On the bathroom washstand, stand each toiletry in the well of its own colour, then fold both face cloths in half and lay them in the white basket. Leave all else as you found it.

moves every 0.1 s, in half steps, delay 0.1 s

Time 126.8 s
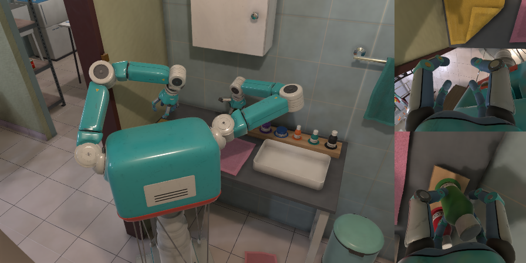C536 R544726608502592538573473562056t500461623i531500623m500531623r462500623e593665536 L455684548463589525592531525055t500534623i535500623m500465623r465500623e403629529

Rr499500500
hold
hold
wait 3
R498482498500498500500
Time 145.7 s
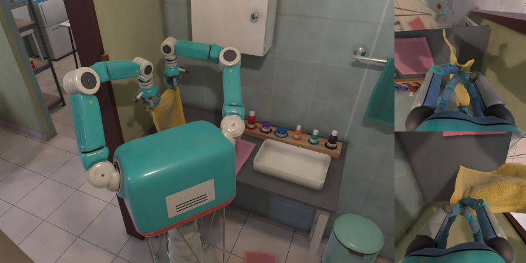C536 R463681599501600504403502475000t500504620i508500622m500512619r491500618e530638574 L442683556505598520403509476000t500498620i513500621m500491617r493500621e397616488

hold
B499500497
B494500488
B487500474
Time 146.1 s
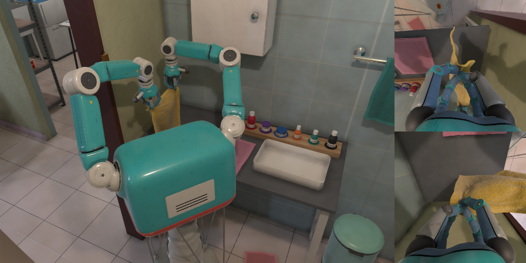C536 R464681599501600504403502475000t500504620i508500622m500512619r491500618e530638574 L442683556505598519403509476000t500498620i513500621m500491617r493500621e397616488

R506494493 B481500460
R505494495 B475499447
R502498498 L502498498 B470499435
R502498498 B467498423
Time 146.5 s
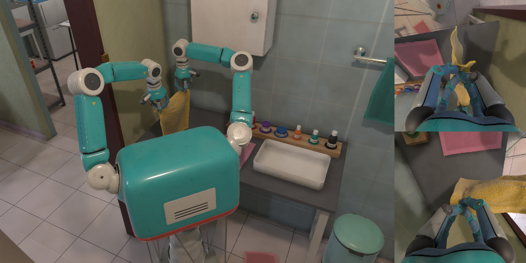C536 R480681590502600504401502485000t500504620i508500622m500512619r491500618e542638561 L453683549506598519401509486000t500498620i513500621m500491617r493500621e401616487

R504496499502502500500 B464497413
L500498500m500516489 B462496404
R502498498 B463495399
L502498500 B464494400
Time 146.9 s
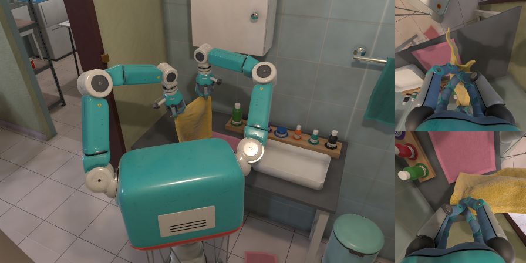C536 R506681572502600505400502504000t500504620i508500622m500512619r492500618e561638533 L473683536510598518401509504000t500499620i513500621m500492617r493500621e409616485

B466492404
B469490412
B473488422
R498498502 B479487432
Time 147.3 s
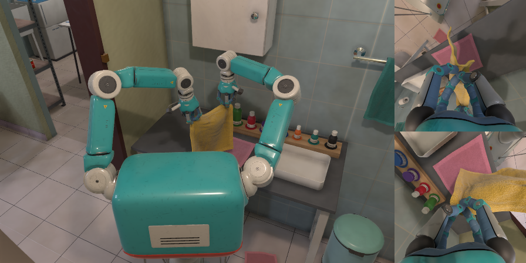C536 R528681551503600504403502522000t500504620i508500622m500512619r492500618e576638502 L489683523513598516403509522000t500499620i513500621m500492617r493500621e417616484

B485485445
R499498504 B492484461
Rr517500488 L498498502 B498483473
Rt500515488 B504482478
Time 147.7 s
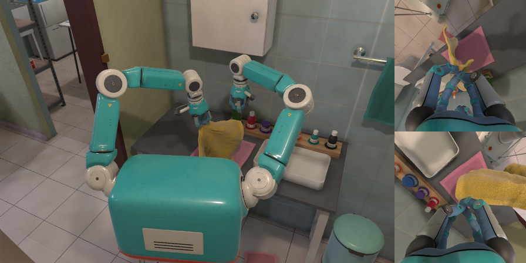C536 R541681541504600504406502534000t500505619i508500622m500512619r492500618e582638485 L498683517515598514406509534000t500499620i513500621m500492617r493500621e423616486

Rt500497503i497500501m500503504r495500505 L502498502 B499499508
Rt500493503
Rt500493503i496500500m500501503r497500504 L493496494
Ri493500499m500498501r501500502 L499496494
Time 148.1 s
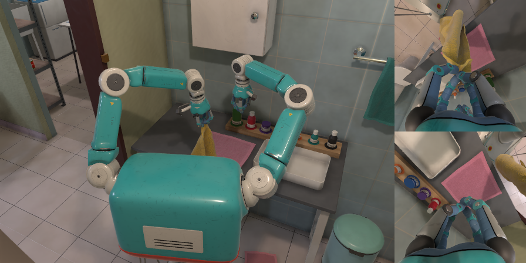C536 R541681543504600503406502534000t500502621i510500625m500515622r488500622e583638484 L498683519515598514406509534000t500499620i513500621m500492617r493500621e424616488

Rm500496500r503500501
Rm500496500r504500500
Rm500496500r506500500
Rm500495500r506500499
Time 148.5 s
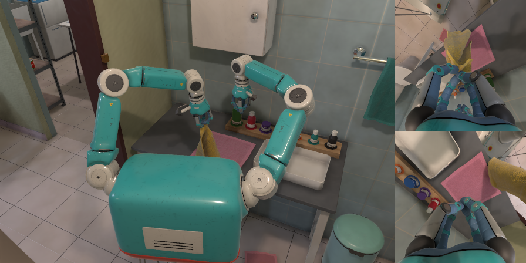C536 R541681542504600504406502534000t500500622i509500626m500512623r489500624e583638484 L499683518515598514406509534000t500499620i513500621m500492617r493500621e424616487

Rm500495500r507500499
Rm500494499r507500498
Rm500493499r507500498 B500500500
Ri492500496m500493498
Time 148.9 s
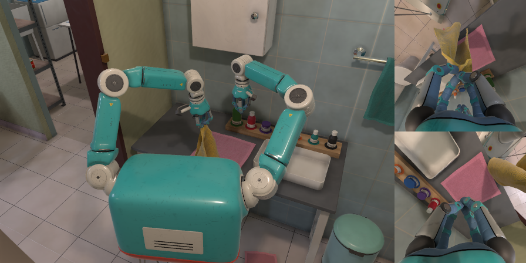C536 R541681542504600504406502534000t500499622i509500626m500510624r491500625e583638484 L499683518515598514406509534000t500499620i513500621m500492617r493500621e424616486

Rt500507496i479500488m500484491r518500489
Rt500513491i472500480m500477483r526500481
Rt500517487i467500474m500472477r532500475
Rt500517486i466500472m500471476r532500474
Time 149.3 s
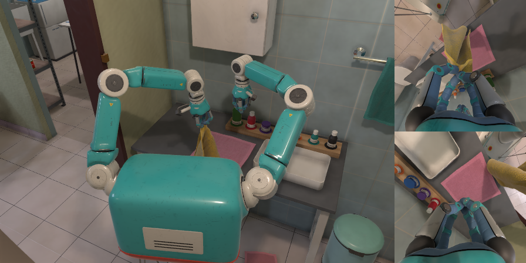C536 R541681542504600504406502534000t500500622i508500625m500508624r492500624e583638484 L499683518515598514406509534000t500499620i513500621m500492617r493500621e424616486

Rt500511491i474500481m500479484r524500483
Rt500504496i484500490m500489492r514500491
Rt500498500i492500496m500497498r506500497
Rm500497498
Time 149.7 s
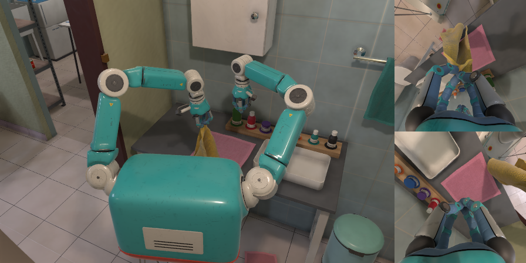C536 R541681542504600504406502534000t500499621i508500625m500508623r492500624e583638484 L499683518515598514406509534000t500499620i513500621m500492617r493500621e424616486

Rt500499500r506500497
hold
hold
Ri492500496
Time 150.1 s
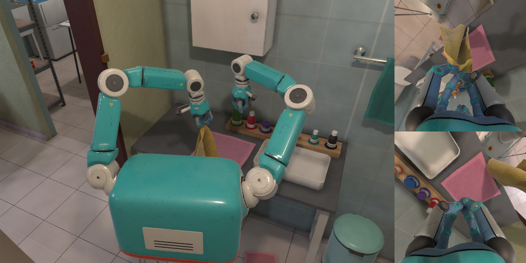C536 R541681542504600504406502534000t500498621i508500625m500509623r491500625e583638484 L499683518515598514406509534000t500499620i513500621m500492617r493500621e424616486

hold
hold
hold
hold
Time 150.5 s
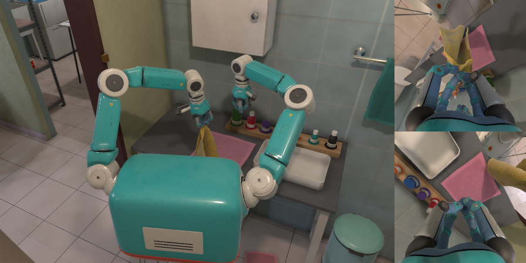C536 R541681542504600504406502534000t500498621i508500625m500509623r491500625e583638484 L499683518515598514406509534000t500499620i513500621m500492617r493500621e424616486

Rr506500497
hold
hold
hold
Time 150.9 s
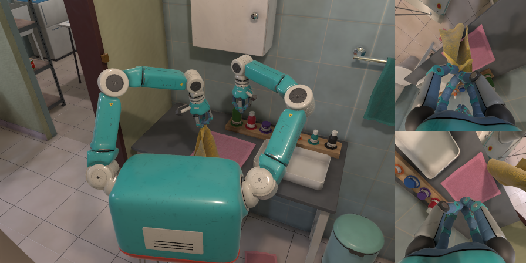C536 R541681542504600504406502534000t500498621i508500625m500509623r491500625e583638484 L499683518515598514406509534000t500499620i513500621m500492617r493500621e424616486

Rt500499499i493500496
hold
hold
Rm500496498
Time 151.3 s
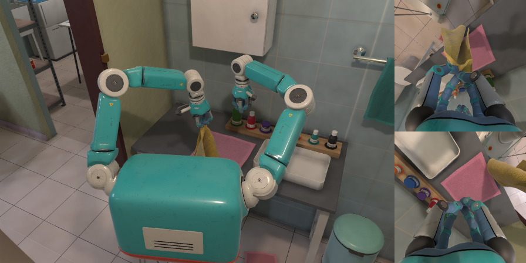C536 R541681542504600504406502534000t500498620i508500625m500508623r491500624e583638484 L499683518515598514406509534000t500499620i513500621m500492617r493500621e424616486

Rr505500497
hold
Rm500495498
hold
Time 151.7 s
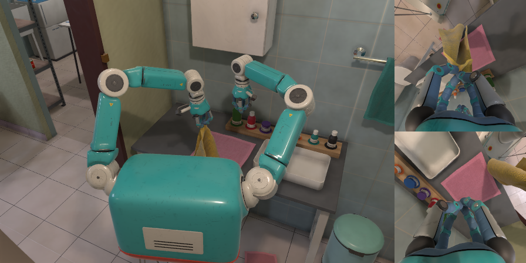C536 R541681542504600504406502534000t500498620i508500625m500508623r491500624e583638484 L499683518515598514406509534000t500499620i513500621m500492617r493500621e424616486

hold
Rt500495502i499500500m500501501r498500501
Rm500497501r502500501
Rm500496500r502500500
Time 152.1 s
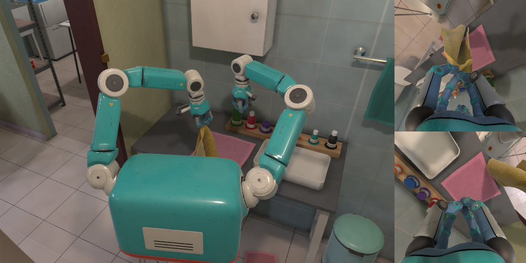C536 R541681542504600504406502534000t500495620i509500626m500508624r490500625e583638484 L499683518515598514406509534000t500499620i513500621m500492617r493500621e424616486

Rt500495501i499500499m500497499r502500499
Rt500486501i511500499m500511499r489500499 L498484502
Rt500481500i520500499m500519499r480500499 L496462509
R492500498503496505500t500476501i526500500m500527500r474500500 L494444517
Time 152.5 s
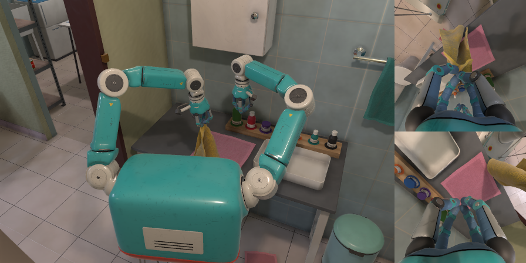C536 R541681542504600504406502534010t500487622i513500625m500510623r487500624e583638484 L498681518514598514406509534000t500499620i513500621m500492617r493500621e423616486

R482504500508488510500t500475500i526500499m500527500r474500499 L491440523
R473508500513482515500t500483501m500519500 L487448532502498500500
R467512499514480518500i510500499r491500499 L484458544502494500500
R465512500516478520500i504500500 L482472553502492500500
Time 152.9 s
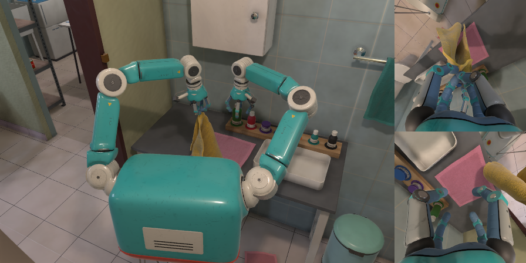C536 R536683542495599510403492524064t500460622i539500624m500537623r461500624e585640483 L496670525514598515406509533000t500499620i513500621m500492617r493500621e422616487

R465512500516478520500i501500500 L479486557504492501500
R465512500516478520500 L478496559503492503500
R463514500515478522500t500501500i499500499 L478498559503492503500
R465514502515478522500 L478498561504492501500
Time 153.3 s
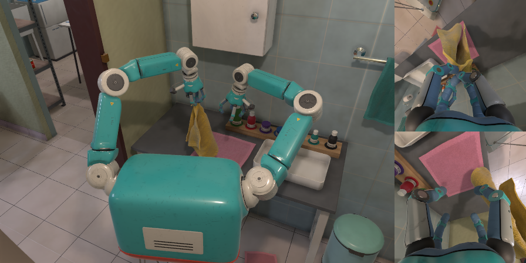C536 R527686543475595520404474504067t500459623i541500624m500540623r459500624e591645482 L492667539512598517404507526000t500499620i513500621m500492617r493500621e423619492

R465514502516476520500r501500500e519518496 L478496561504490501500
R463512500518476520500i499500500 L478498559504490501500
R463512500518478520500 L478498559506492501500
R465514500516478520500 L482498553504492501500
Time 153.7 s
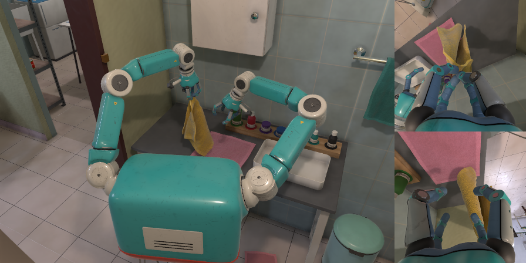C536 R520689543460588526409462486067t500460623i540500623m500540623r460500624e594648481 L487667551511597520402506521000t500499620i513500621m500492617r493500621e424622496

R465514502515478522500 L484496544502494500500
R465514500515478522500 L490496526502496500500
R465512500516478520500 L496496509
R463512500516478520500
